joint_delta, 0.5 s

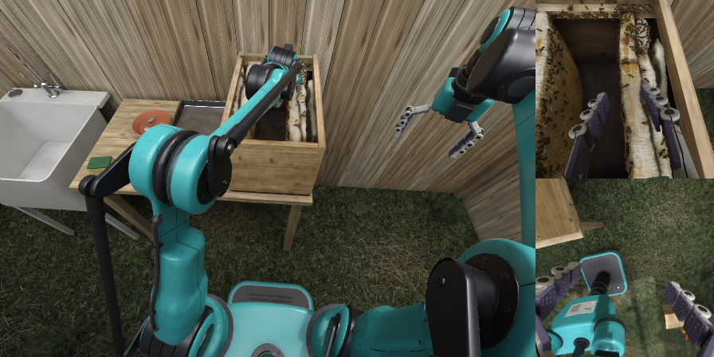R joints 22 5 88 0 90 3, 454 -351 427, 0 0 -100, -42 -91 0, 116. L joints -16 32 105 -6 50 27, 773 -20 336, 64 -11 -76, 8 -98 21, 51. Torso joints 193. Camera 45 3 867, 54 4 -84, 7 -100 0

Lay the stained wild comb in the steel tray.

R500500498500500500500 L500500498500500500500 T496
